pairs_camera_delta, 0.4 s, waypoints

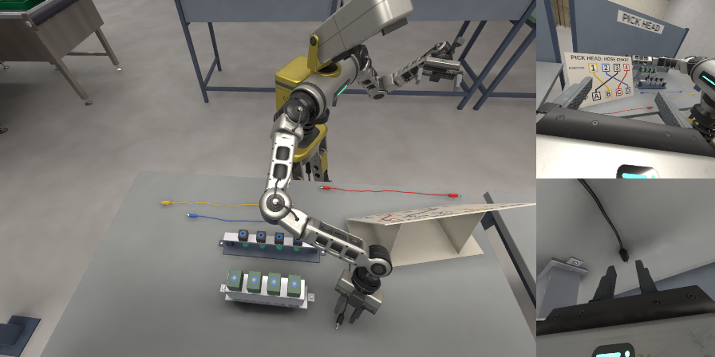R 220 386 691, -25 87 42, 83 42 -36, 35. L 595 -335 851, -43 77 -47, -90 -32 31, 110. Base. Camera 842, -5 -60 -80

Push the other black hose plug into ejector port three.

R: position x=-1 y=+20 z=+20 rotation rx=-0.3 ry=-0.5 rz=-0.2 | base forward=+0 left=+0 turn_left=+0.0
